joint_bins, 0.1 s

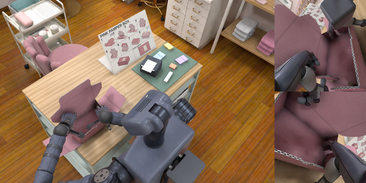R joints 20 6 -44 106 -17 -105 48, 470 -79 863, -10 -18 -98, 96 -26 -5, 96, tips 12 -33 109, 21 123 112, 7 127 111, -15 123 111, -29 118 91. L joints 53 42 -70 102 52 -42 -2, 558 86 914, 27 -2 -96, -50 85 -16, 28, tips 18 -14 107, 17 -70 108, 6 -43 74, -10 -41 63, -21 -39 58. Torso joints 751. Base. Camera -181 371 2233, 39 -44 -81, -72 -69 3

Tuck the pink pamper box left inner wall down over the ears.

128 128 128 128 128 128 128 255 128 128 128 128 128 128 128 128 128 128 128 128 128 128 128 135 131 127 126 151 123 109 64 126 122 128 128 128 128 128 128 128 128 128 129 128 128 128 128 128 128 128
